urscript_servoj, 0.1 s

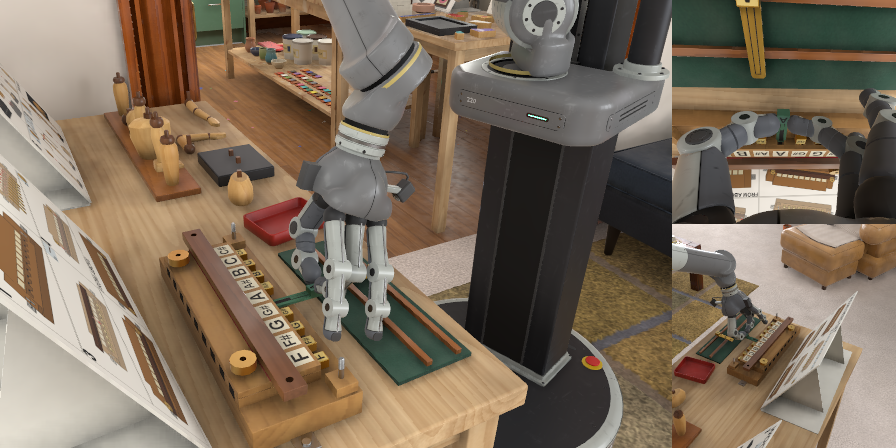R joints 45 64 73 116 -114 70 -19, 651 65 44, 35 -5 -94, 27 96 5, 7, tips 0 -17 158, 30 95 176, 0 14 161, -30 98 175. Torso joints 719. Camera 1088 528 476, -63 -62 -48, -71 71 1
servoj([0.7897, 1.1087, 1.2760, 2.0251, -1.9978, 1.2169, -0.3344])
rq_move(243)
set_thumb([0.000, -0.017, 0.158])
set_index([0.030, 0.095, 0.176])
set_middle([0.000, 0.014, 0.161])
set_ring([-0.030, 0.098, 0.175])
set_torso([0.719])

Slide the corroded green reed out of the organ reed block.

servoj([0.7898, 1.1087, 1.2762, 2.0245, -1.9970, 1.2167, -0.3358])
rq_move(225)
set_thumb([0.000, -0.025, 0.160])
set_index([0.030, 0.092, 0.177])
set_middle([0.000, 0.018, 0.161])
set_ring([-0.030, 0.095, 0.176])
